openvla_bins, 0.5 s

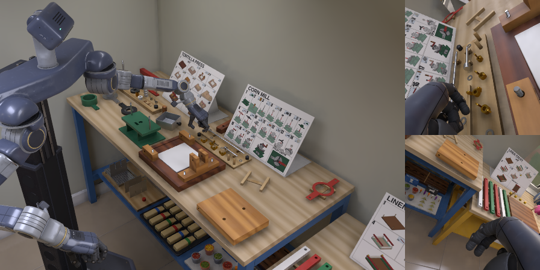R -337 366 1200, -1 84 54, 92 -20 33, 44, tips 15 17 124, 24 77 125, 6 77 126, -10 40 66, -21 39 59. L -20 -21 2077, 0 84 54, -84 -30 45, 30, tips 16 -15 108, 16 -77 109, 6 -44 75, -10 -40 67, -22 -39 60. Base. Camera 1172, 1 -84 -54

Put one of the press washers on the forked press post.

128 128 128 128 128 128 118 128 128 128 128 128 128 128 128 128 128 128 128 128 128 128 130 131 130 128 114 118 24 129 119 128 129 137 128 128 128 128 128 128 128 128 128 128 128 128 128
